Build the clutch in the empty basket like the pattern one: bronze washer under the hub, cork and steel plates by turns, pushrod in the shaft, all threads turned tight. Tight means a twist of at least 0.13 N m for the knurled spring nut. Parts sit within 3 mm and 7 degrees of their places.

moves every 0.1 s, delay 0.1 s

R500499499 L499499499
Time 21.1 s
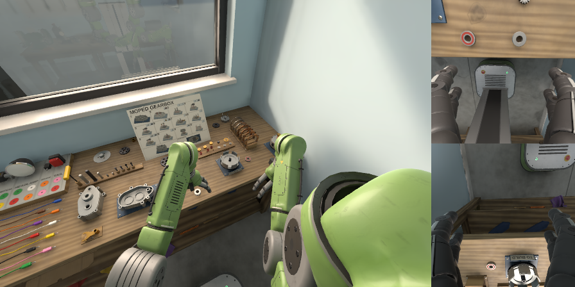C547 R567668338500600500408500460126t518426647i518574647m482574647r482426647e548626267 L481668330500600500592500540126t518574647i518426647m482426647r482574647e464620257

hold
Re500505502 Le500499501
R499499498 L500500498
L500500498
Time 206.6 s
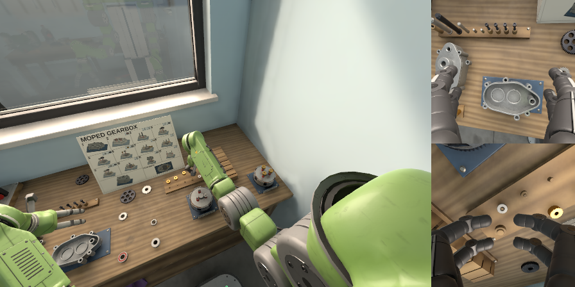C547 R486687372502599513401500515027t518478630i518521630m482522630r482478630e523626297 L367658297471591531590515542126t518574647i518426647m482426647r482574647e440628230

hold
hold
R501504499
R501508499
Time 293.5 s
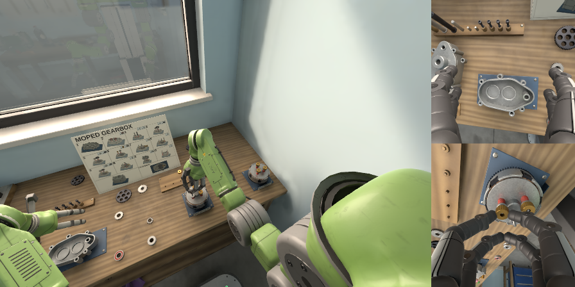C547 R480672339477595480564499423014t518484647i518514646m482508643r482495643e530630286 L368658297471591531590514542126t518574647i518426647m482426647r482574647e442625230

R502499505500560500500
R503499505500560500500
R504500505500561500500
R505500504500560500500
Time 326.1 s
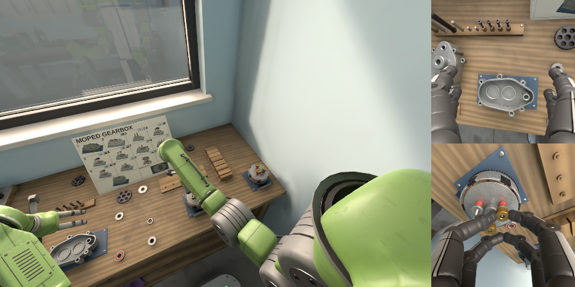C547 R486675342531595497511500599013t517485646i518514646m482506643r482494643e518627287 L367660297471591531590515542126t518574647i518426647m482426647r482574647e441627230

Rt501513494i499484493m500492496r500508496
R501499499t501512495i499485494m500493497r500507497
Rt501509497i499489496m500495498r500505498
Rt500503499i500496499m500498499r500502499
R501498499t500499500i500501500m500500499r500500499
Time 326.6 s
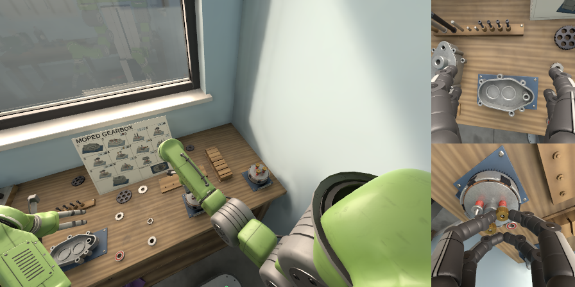C547 R486675342531595497511500599014t517484647i518514646m482506643r482494643e518627287 L368660297471591531590515542126t518574647i518426647m482426647r482574647e441627230

R501497499500497500500m500501500r500499500
R501496500500490500500t500498500i500501500m500502500r500498500
R501496502500474500500t500498499i500501499m500502500r500498500
R500497503500458500500t500496500i500504500m500507501r500493501
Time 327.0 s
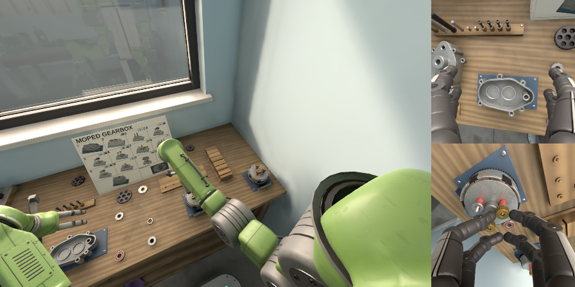C547 R487674342531595500501500600018t517482647i518516646m482508644r482492643e519626287 L368660297471591531590515542126t518574647i518426647m482426647r482574647e441627230

R499499504500447500500t501497500m500510502r500490502
R499500504500443500500m500509502r500491502
R498500503500443500500i500502500m500507502r500493502
R497499503500442500500
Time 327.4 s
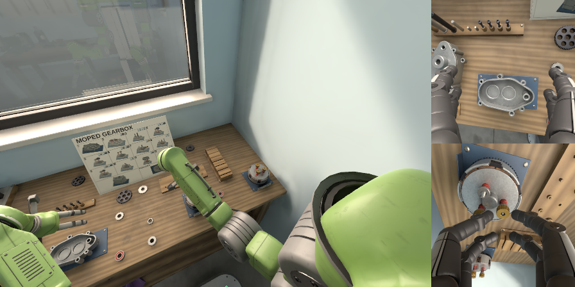C547 R485674345522595521431500572025t518479647i518520646m482517645r482483645e523632280 L368660297471591531590515542126t518574647i518426647m482426647r482574647e441627230

R496499502500442500500
R495500501500443500500
R495501501498446500500m500501500r500499500
R496502500495450499500
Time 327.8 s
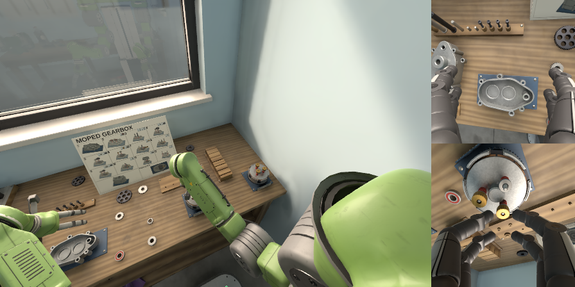C547 R482674346497596529401501487026t518479647i518521646m482520646r482480646e532636272 L367660297471591531590515542126t518574647i518426647m482426647r482574647e441627230

R496503500490459496500
R496505500486468493500
R496506500486474491500
R497505500488477491500
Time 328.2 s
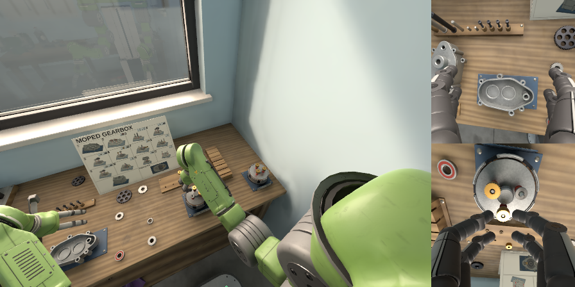C547 R480676346493599512417501444026t518479647i518521646m482521646r482479646e530633278 L367660297471591531590515542126t518574647i518426647m482426647r482574647e441627230

R499503499492485494500
R500500499496493497500
R501500498
hold
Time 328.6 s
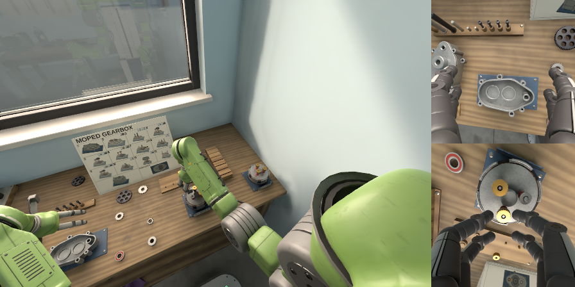C547 R480677346500600501429500429026t518479647i518521646m482521646r482479646e526628284 L368660297471591531590515542126t518574647i518426647m482426647r482574647e441627230

hold
Re500482500
Re500482500
Re500482500
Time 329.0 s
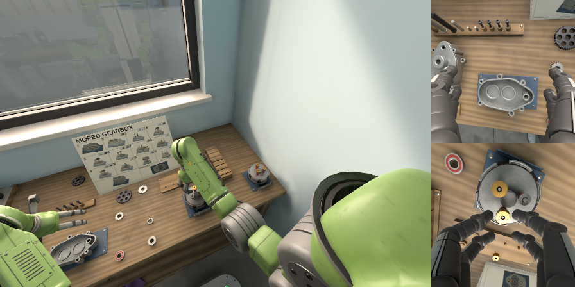C547 R479677346500600501429500429026t518479647i518521646m482521646r482479646e525628284 L367660297471591531590515542126t518574647i518426647m482426647r482574647e441627230

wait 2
R501499499t500505500i500496500m500496500r500504500
hold
Rt500505500i500496500m500496500r500504500
Rt500505500i500496500m500496500r500504500
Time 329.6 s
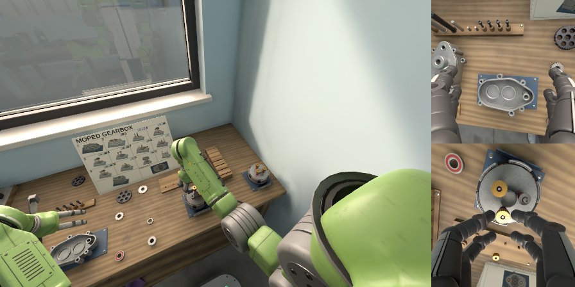C547 R479677346500600501429500429020t518483647i518518646m482518646r482482646e525628284 L367660297471591531590515542126t518574647i518426647m482426647r482574647e441627230

R500499499t500501500i500496500m500496500r500504500
Ri500501500m500496500r500504500
R501499499t500499499i500501500m500496500r500504500
Rm500496500r500504500
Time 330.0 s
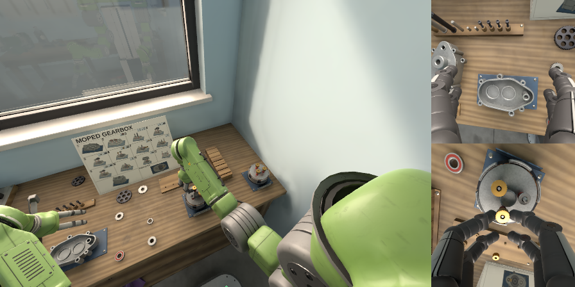C547 R479677346500600501429500429017t518483647i518516647m482514646r482486646e525628284 L367660297471591531590515542126t518574647i518426647m482426647r482574647e441627230

Rm500496500r500504500
Rm500496500r500504500
Rm500495500r500504500
Rm500495500r500505500
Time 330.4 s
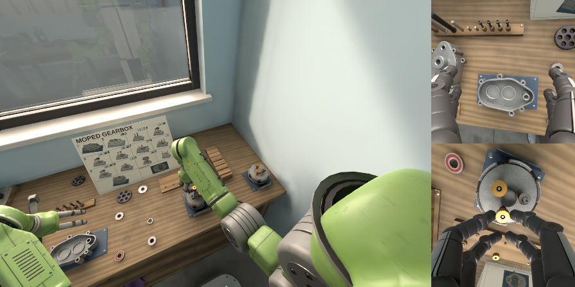C547 R479677346500600501429500429018t518483646i518517647m482509646r482491646e525628284 L367660297471591531590515542126t518574647i518426647m482426647r482574647e441627230

Rt500504499i500493498m500495498r500505498
Rt500514494i500479491m500482490r500518490
Rt500522490i500468484m500471481r500529481
Rt500524488i500466481m500469479r500532479
R501499500500504500500
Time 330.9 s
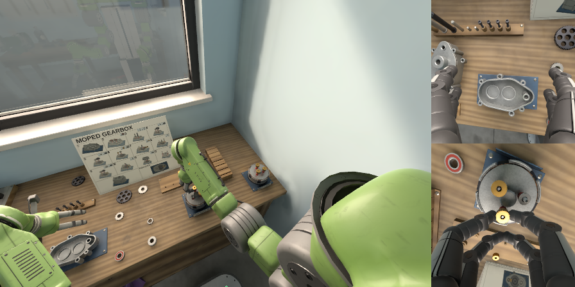C547 R479677345500600501429500429013t518485646i518514646m482505645r482495645e525628284 L367660297471591531590515542126t518574647i518426647m482426647r482574647e441627230

R502499500500508500500
R502499500500510500500r500530480
R502499501500511500500
R502499501500511500500
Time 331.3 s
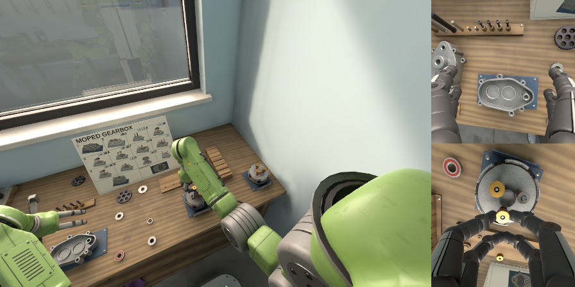C547 R480677346500600501423500436012t518486646i518514646m482505645r482495645e525628284 L367660297471591531590515542126t518574647i518426647m482426647r482574647e441627230

R502499501500510500500
R501499501500506500500
hold
hold
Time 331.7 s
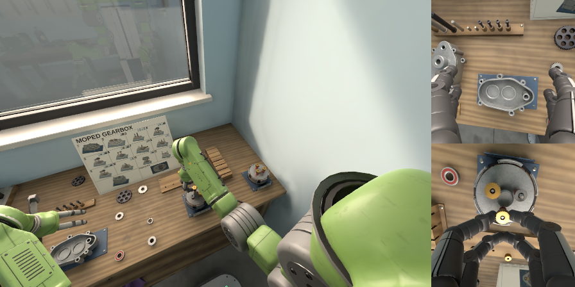C547 R480677346500600500415500447012t518486646i518514646m482505645r482495645e525629285 L367660297471591531590515542126t518574647i518426647m482426647r482574647e441627230

R501499500500504500500
R502499500500508500500
R502499501500510500500
R502499500500510500500
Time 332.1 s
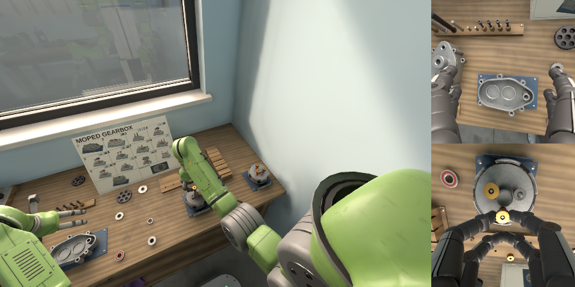C547 R480677346500600500413500452012t518486646i518514646m482505645r482495645e525629285 L367660297471591531590515542126t518574647i518426647m482426647r482574647e441627230

R502499500501509500500
R502499500500509500500
R502499499500506500500
hold
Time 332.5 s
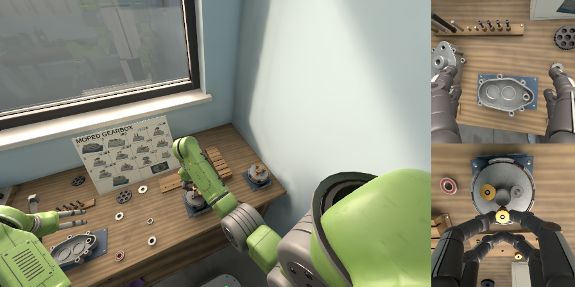C547 R481677347500600501407501464012t517486646i518514646m482505645r482495645e525629285 L367660297471591531590515542126t518574647i518426647m482426647r482574647e441627230

hold
R501499500500504500500
R502499500500508500500
R502499500500510500500i499468482
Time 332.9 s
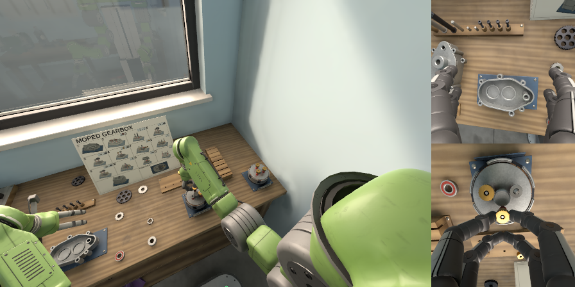C547 R481677347500600501406501467012t517486646i518514646m482505645r482495645e525630285 L367660297471591531590515542126t518574647i518426647m482426647r482574647e441627230

R502499500500510500500
R503499499500510500500
R503499499500510500500i499468482
R502499499t502523488i499468482
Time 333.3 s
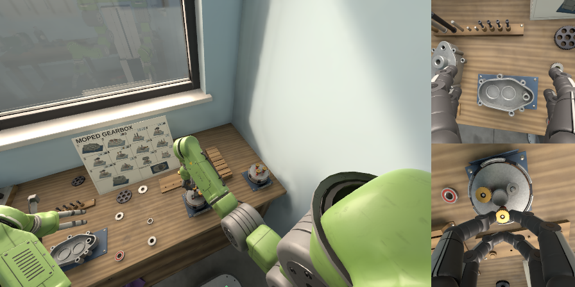C547 R481677347501600501402501480012t517486646i518514646m482505645r482495645e525630285 L367660297471591531590515542126t518574647i518426647m482426647r482574647e441627230

Ri498468482
Ri498468482
Ri498468482
Rt501517492i499475488m500476486r500524486
Rt500506498i499491497m500491496r500509496
Rt500499500i500501500m500501500r500499500
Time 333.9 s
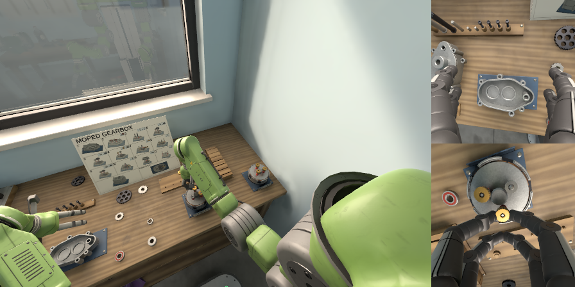C547 R482677347501600501401501486012t518486646i518514646m482505645r482495645e526630285 L368660297471591531590515542126t518574647i518426647m482426647r482574647e441627229

Rt500499500i500501500m500501500
Rt500499500i500501500m500501500r500499500
Rt500498499i500501499m500502499r500498499
Rt500494500i500505500m500507500r500493500
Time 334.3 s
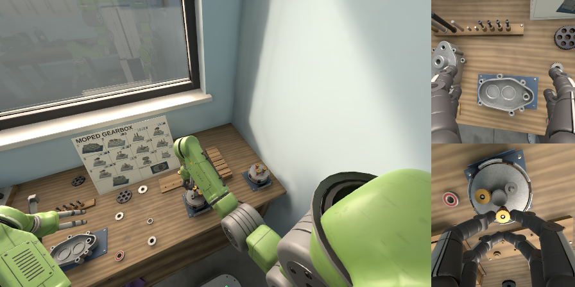C547 R482677347501600501401501486018t517483646i518517647m482508646r482493646e526630285 L367660297471591531590515542126t518574647i518426647m482426647r482574647e441627230

R500500499500498500500t501493500i500507500m500512501r500488501
R500500499500495500500t501496500i500505500m500511501r500489501
R499499499500485501500t501500500i500501500
R498499498500475501500t500502500i500499500r500496500
